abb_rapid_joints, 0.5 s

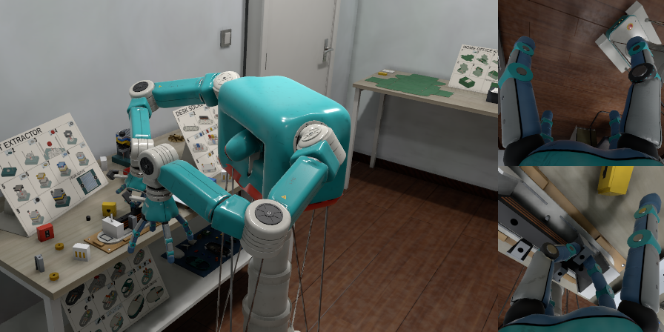R joints 62 56 -81 118 63 -84 -131, 381 -256 66, 9 -18 -98, -88 -48 1, 7, tips 0 -10 123, 84 0 118, 0 10 123, -82 0 120. L joints 61 51 -46 108 -99 106 -26, 439 224 218, 0 0 -100, 0 -100 0, 126, tips 0 73 123, 73 0 123, 0 -73 123, -73 0 123. Torso joints 493. Base. Camera 741 1259 912, -41 -81 -41, -90 44 4
T_ROB_R: MoveAbsJ [62.5,56.3,-81.2,118.5,62.8,-84.3,-130.6], vmax, fine, tool0;
T_ROB_R: g_MoveTo 6.8;
T_ROB_R: Set_thumb [0.0,-10.4,122.7];
T_ROB_R: Set_index [84.0,0.0,118.2];
T_ROB_R: Set_middle [0.0,9.8,122.8];
T_ROB_R: Set_ring [-81.7,0.0,119.6];
T_ROB_L: MoveAbsJ [61.5,50.6,-45.8,107.8,-98.9,106.1,-26.4], vmax, fine, tool0;
T_ROB_L: g_MoveTo 126.1;
T_ROB_L: Set_thumb [0.0,72.7,123.1];
T_ROB_L: Set_index [72.8,0.0,123.1];
T_ROB_L: Set_middle [0.0,-72.8,123.1];
T_ROB_L: Set_ring [-72.8,0.0,123.1];
Set_torso [493.1];
Set_base [0.0,0.0,0.0];

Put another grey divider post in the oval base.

T_ROB_R: MoveAbsJ [62.1,54.7,-82.3,117.2,61.4,-85.0,-129.5], vmax, fine, tool0;
T_ROB_R: g_MoveTo 0.0;
T_ROB_R: Set_thumb [0.0,-0.1,116.8];
T_ROB_R: Set_index [85.4,0.0,117.6];
T_ROB_R: Set_middle [0.0,-6.0,113.5];
T_ROB_R: Set_ring [-84.3,0.0,117.8];
